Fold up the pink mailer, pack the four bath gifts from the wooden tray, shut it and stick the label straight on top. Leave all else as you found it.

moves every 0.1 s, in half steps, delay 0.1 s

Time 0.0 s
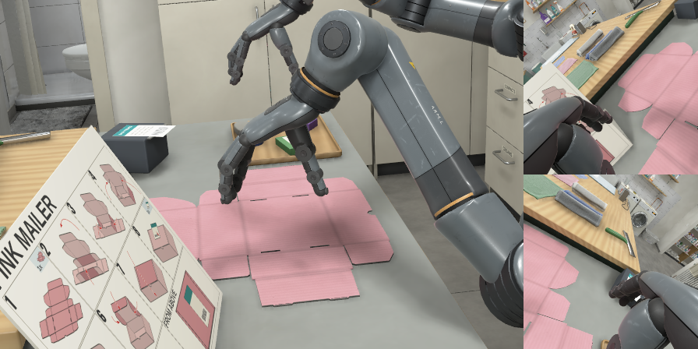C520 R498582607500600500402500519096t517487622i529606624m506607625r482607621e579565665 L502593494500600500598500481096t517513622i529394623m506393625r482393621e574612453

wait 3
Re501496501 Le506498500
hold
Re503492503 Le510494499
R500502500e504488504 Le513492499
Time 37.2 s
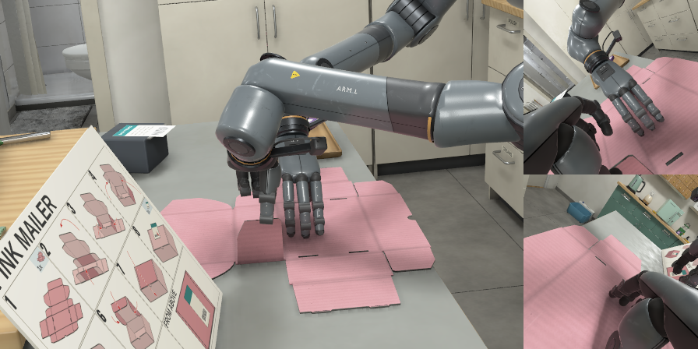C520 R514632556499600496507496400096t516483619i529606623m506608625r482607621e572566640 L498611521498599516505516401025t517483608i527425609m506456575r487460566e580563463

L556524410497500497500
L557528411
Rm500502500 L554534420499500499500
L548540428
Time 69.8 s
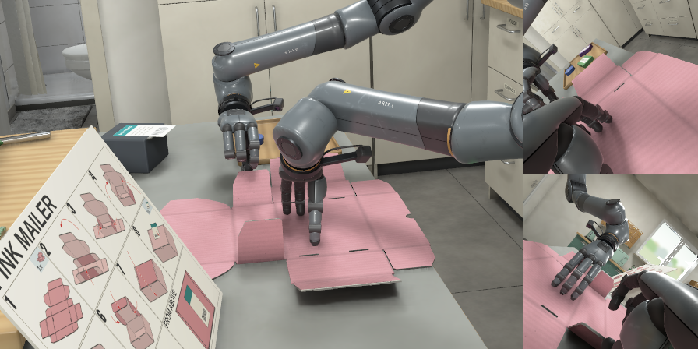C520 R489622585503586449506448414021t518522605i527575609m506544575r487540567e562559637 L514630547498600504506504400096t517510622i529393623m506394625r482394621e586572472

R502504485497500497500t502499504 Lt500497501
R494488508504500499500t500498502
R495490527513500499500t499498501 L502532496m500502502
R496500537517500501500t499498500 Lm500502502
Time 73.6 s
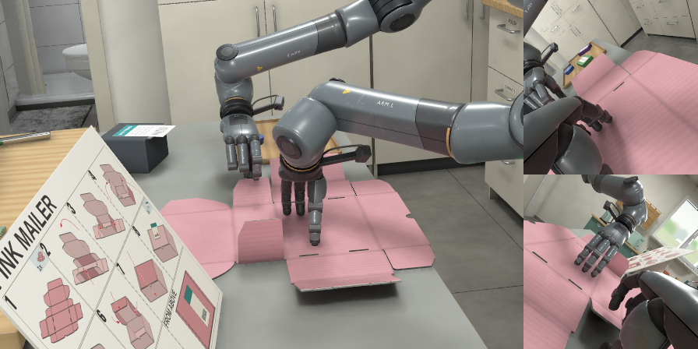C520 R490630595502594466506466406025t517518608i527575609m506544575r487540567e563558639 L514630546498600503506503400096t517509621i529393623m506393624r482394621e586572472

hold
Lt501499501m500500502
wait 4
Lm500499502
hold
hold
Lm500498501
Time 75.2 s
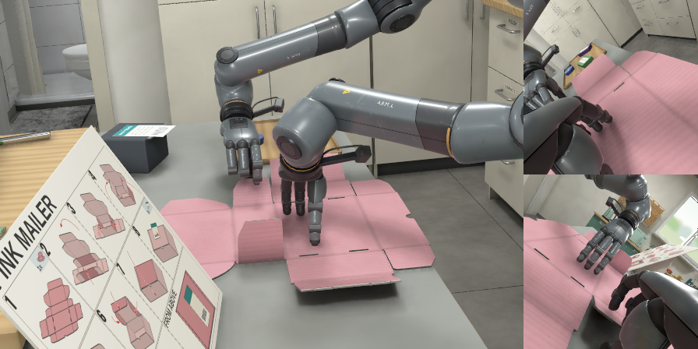C520 R490632594502595470507470405025t517518608i527575609m506544575r487540567e562558638 L514630546498600503506503400096t518509622i529393623m506393625r482394621e586572472

R498504480506500500500e504502502 Lm500498501
R499498479504500499500
R498490477504500499500 Lt500499500
R498482477506500500500
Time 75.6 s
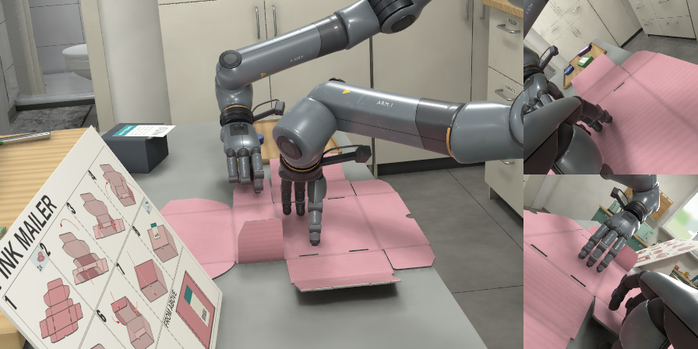C520 R490633589502597475507475403025t517518608i527575609m506544575r487540567e562558637 L514630546498600503506503400096t518509622i529393623m506393625r482394621e586572472

R500474473508500500500
R498470466510500499500 Lm500498501
R500470459508500500500
R500474453506500500500
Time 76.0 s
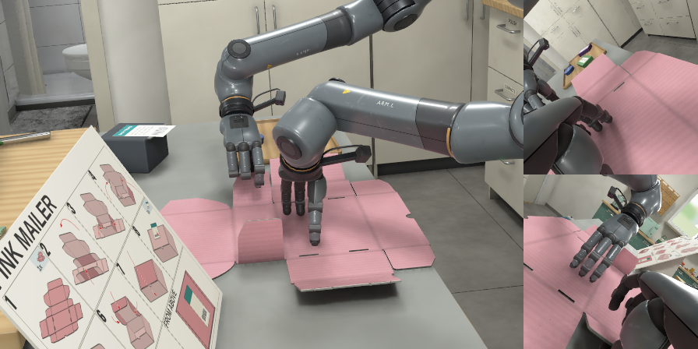C520 R490627583502598481507481402025t517518608i527575609m506544575r487540567e563558640 L514630546498600503506503400096t517509622i529393623m506393625r482394621e586572472

R500482450500500500500
R500492448493500498500
R499502452485500498500t500500499
R497512456479500498500
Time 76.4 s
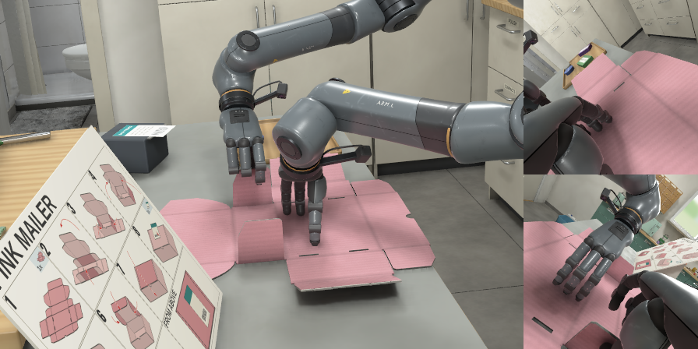C520 R491623572501598482507482402025t517517608i527575609m506544575r487540567e563558639 L514630546498600503506503400096t517509622i529393623m506393625r482394621e586572472

R498524466482500498500
R498532474485500498500
R498532483489500500500t501501500
R496530490
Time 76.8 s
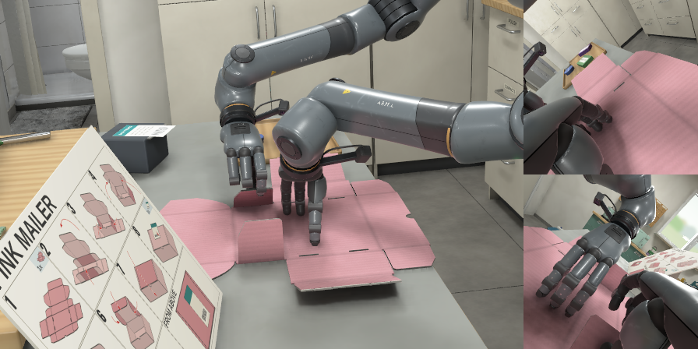C520 R492626564503595468507468405025t517517607i527575609m506544575r487540567e563562632 L514630546498600503506503400096t517509622i529393623m506393625r482394621e586572472

R494528497
R496524498t500500501 Lt501499500
R496518501t500499501
R496514501
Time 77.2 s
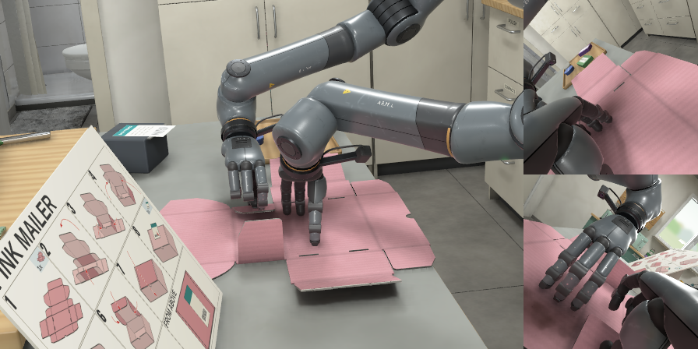C520 R492631562502594466507466406024t518519607i527575609m506544575r487540567e562563628 L514630546498600503506503400096t517509622i529393623m506393625r482394621e586572472

Lm500498500
R496510501499500499500t499498501
hold
Rt499497502 Lm500498501
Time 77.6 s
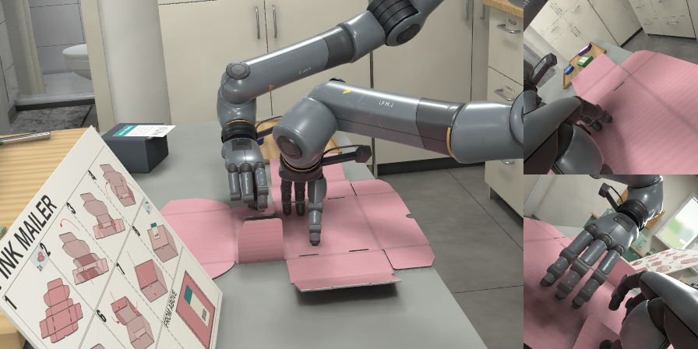C520 R492632562502594467507466406023t518519607i527575609m506544575r487540567e562562628 L514630546498600503506503400096t517509622i529393623m506392624r482394621e585571472

R496500501t498497502
R497488503
R495474510503500500500e502492528
R495466515507500499500 Lm500499502
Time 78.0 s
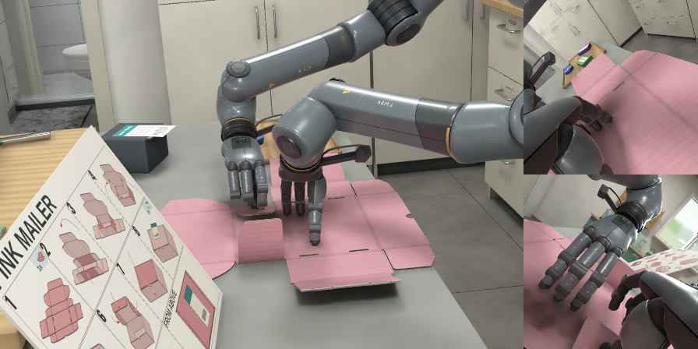C520 R492630562503594466507466406025t517517608i527575609m506544575r487540567e562563629 L514630546498600503506503400096t517509622i529393623m506392624r482394621e585572472

R495464527511500500500t500499500
R496466537514500500500
R494462541516500499500t501501499
R497456538516498499500
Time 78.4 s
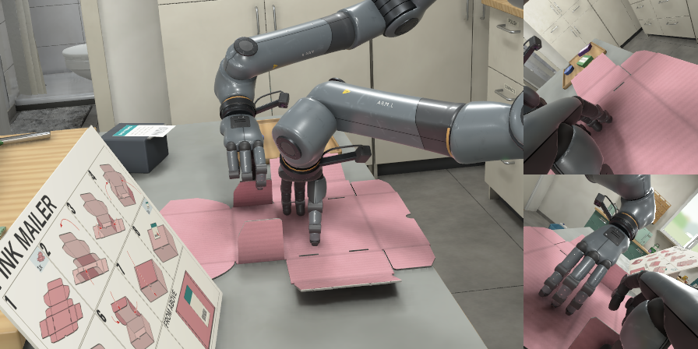C520 R492622568502597475507475404026t516516609i527575609m506544575r487540567e563559637 L514630546498600503506503400096t517509622i529393623m506393624r482394621e586572472

R499456528511498500500
R501460516508500500500
R500476508
R496492504501500499500
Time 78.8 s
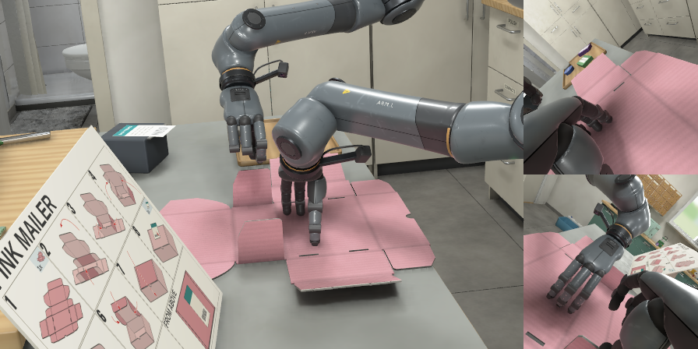C520 R492612575501599484507484402025t517517608i527575609m506544575r487540567e564555645 L514630546498600503506503400096t517509622i529393623m506393624r482394621e586572472

hold
hold
hold
hold
R496504501
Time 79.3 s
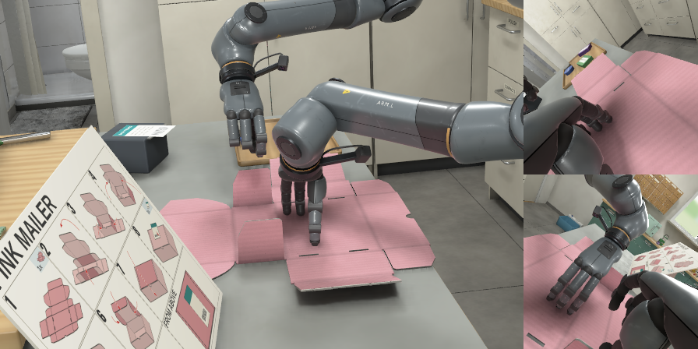C520 R492611575501599485507485401025t517517608i527575609m506544575r487540567e564554645 L514630546498600503506503400096t518509622i529393623m506393625r482394621e586572472

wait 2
R513504505504512499500
R534504510509524497500
R552504512510534496500
R562504511510542496500
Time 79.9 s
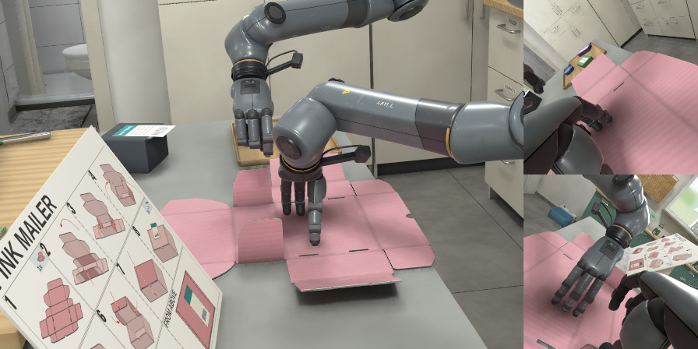C520 R498611576500599489495489401025t517517608i527575609m506544575r487540567e568555650 L514630546498600503506503400096t518509622i529393623m506393624r482394621e586572472

R565506508510544496500
R565506505510546496500
R564508501509548497500
R561510495504548499500
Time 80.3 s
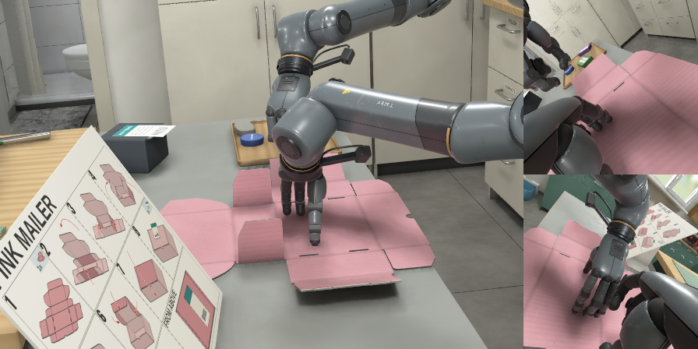C520 R513611578500600497461497408025t517517608i527575609m506544575r487540567e584556661 L514630546498600503506503400096t518509622i529393623m506393625r482394621e586572472

R560510491501548499500
R558512486500548500500
R556514484500548500500
R554516482500548500500
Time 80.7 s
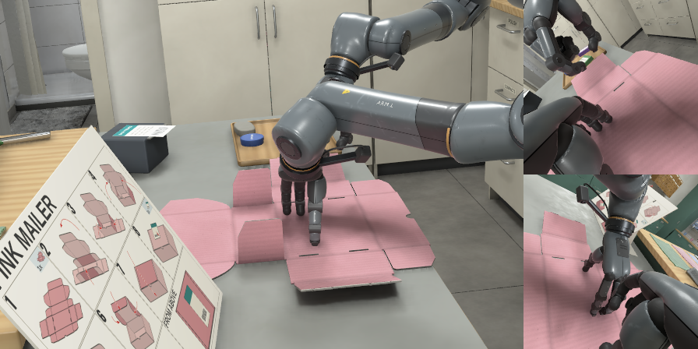C520 R527613576498600498430498428025t517517608i527575609m506544575r487540567e602563661 L514630546498600503506503400096t518509622i529393623m506393625r482394621e586572472

R554516482499550501500
R556518481499550501500
R557522479498548504500
R554528479500546508500
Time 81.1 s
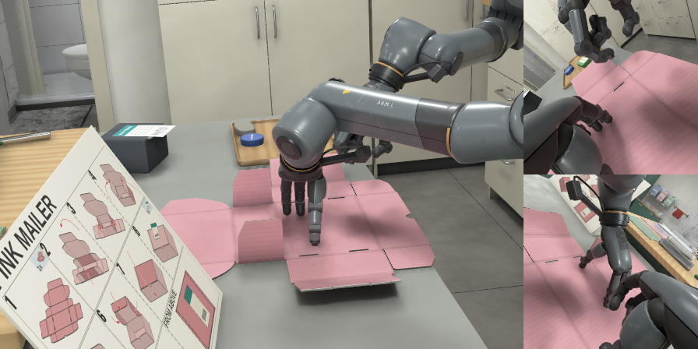C520 R541615571496600497409495459025t517517608i527575609m506544575r487540567e623573649 L514630546498600503506503400096t518509622i529393623m506393625r482394621e586572472

R553538478498542515500e600500437
R550544478496536520500e591486448
R540542482496526520500
R527536485497516517500
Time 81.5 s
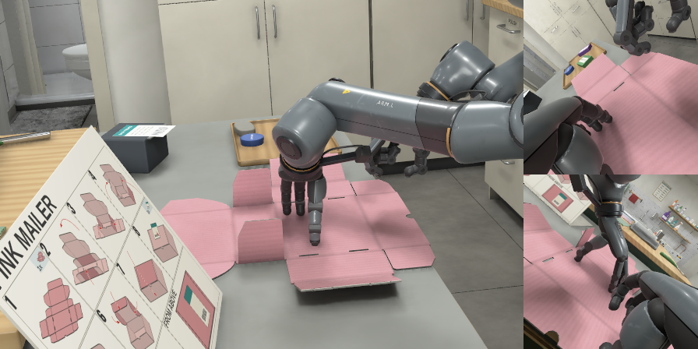C520 R553622566482598498402482488025t517517608i527575609m506544575r487540567e645574636 L514630546498600503506503400096t518509622i529393623m506393625r482394621e585571472

R513524491498508510500 Lm500499501
hold
hold
hold
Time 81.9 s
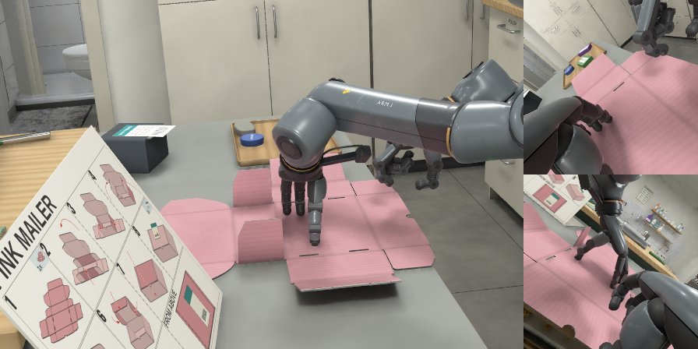C520 R556625564476597498403475493025t517517608i527575609m506544575r487540567e651572632 L514630546498600503506503400096t518509622i529393623m506393624r482394621e586571472

hold
hold
hold
hold
Lm500500501
hold
hold
hold
Lm500500502
Lt500499500
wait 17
Lm500500501
hold
hold
hold
hold
hold
hold
Lt501499501
hold
hold
hold
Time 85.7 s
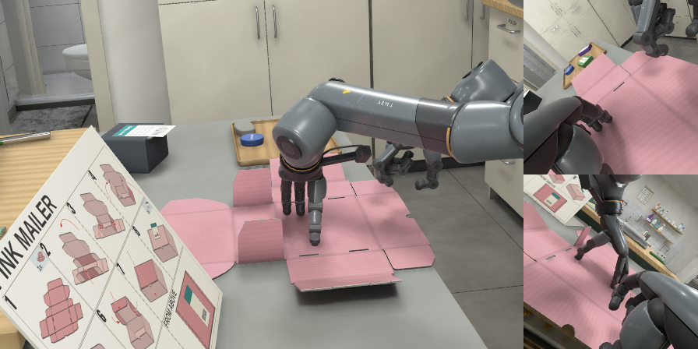C520 R556625564476597498403476493025t517517608i527575609m506544575r487540567e651572632 L514630546498600503506503400096t517509622i529393623m506393624r482394621e586571472

hold
hold
hold
hold
hold
hold
Lm500499502
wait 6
Lm500499501
hold
hold
hold
hold
R497520500500500506500
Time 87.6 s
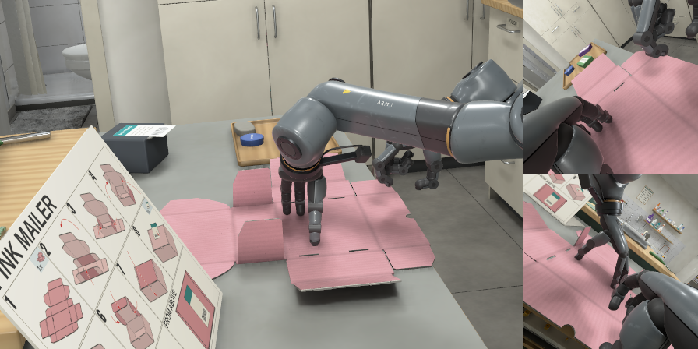C520 R556625564476597498403476493025t517517608i527575609m506544575r487540567e651572632 L514630546498600503506504400096t518509622i529393623m506393625r482394621e586571472

R499538499500500514500 Lm500498501
R499544499498500515500
R496542498498500513500
R493538501500500508500
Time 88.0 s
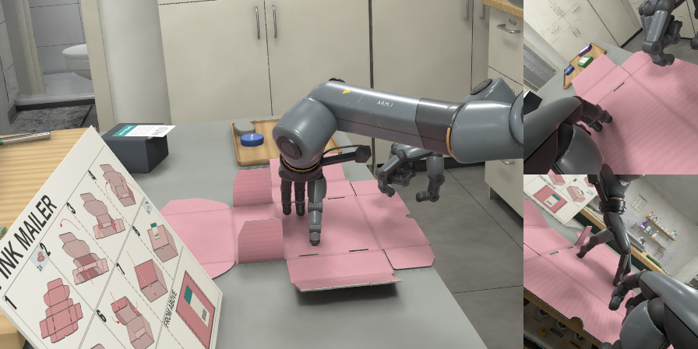C520 R556631564468595497406468493025t517517608i527575609m506544575r487540567e651572632 L514630546498600503506503400096t517509622i529393623m506393625r482394621e586571472

R489532500500500506500 Lt500499500m500498500
R483520499
R477506499
R475504499i500501501
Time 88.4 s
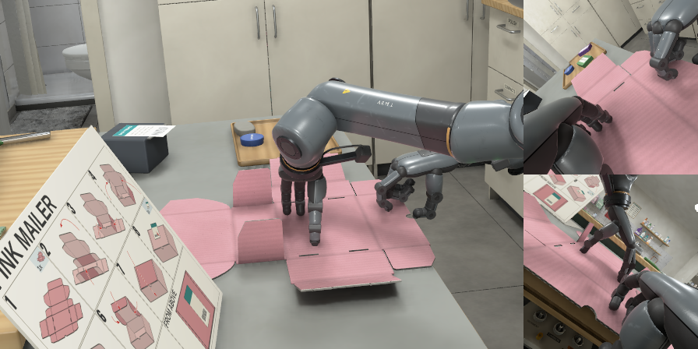C520 R554637563462593497408462493025t517517608i527574608m506544575r487540567e647574632 L514630546498600503506503400096t517509622i529393623m506393624r482394621e586571472

R475502499
R479496501
R483490499i500501501
R489486500 Lt501499500m500499502
